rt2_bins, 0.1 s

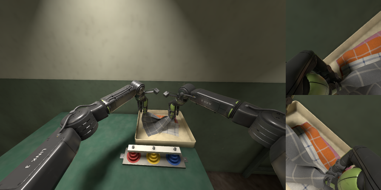R 634 -165 902, -20 6 -98, 97 14 -19, 0, tips 18 42 125, 22 54 127, 7 53 127, -12 47 122, -28 49 110. L 662 9 916, -15 -6 -99, -98 16 14, 0, tips 17 -40 125, 22 -51 126, 6 -48 124, -13 -47 122, -28 -49 109. Base. Camera 116 2 1308, 90 4 -44, 4 -100 0

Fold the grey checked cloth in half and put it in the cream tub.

0 129 128 129 128 126 128 255 128 128 128 128 128 128 128 128 128 128 128 128 128 128 128 130 128 129 128 126 128 255 128 128 128 128 128 128 128 128 128 128 128 128 128 128 128 128 128 128
